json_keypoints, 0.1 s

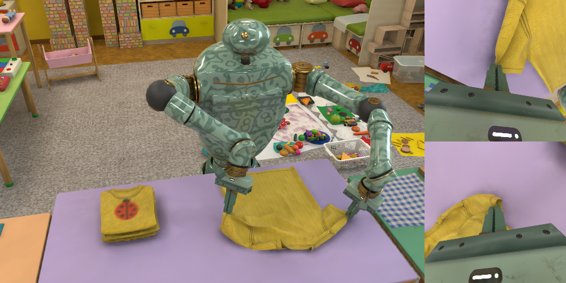R 551 -173 823, 28 -27 -92, -68 -73 1, 2. L 614 236 767, -21 -15 -97, -80 -53 26, 3. Base. Camera 1423 -425 1683, -81 19 -55, 23 97 -1
{"right": {"points": [517.2, -139.9, 933.0, 558.6, -164.4, 822.5, 543.5, -180.6, 822.7]}, "left": {"points": [640.2, 253.9, 882.8, 605.3, 230.3, 769.9, 623.5, 242.4, 764.0]}, "base": [0.0, 0.0, 0.000]}

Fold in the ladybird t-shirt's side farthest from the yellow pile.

{"right": {"points": [524.2, -144.4, 924.4, 560.3, -165.0, 811.4, 546.5, -179.9, 811.5]}, "left": {"points": [640.3, 253.9, 882.7, 606.3, 231.0, 769.5, 622.4, 241.7, 764.2]}}
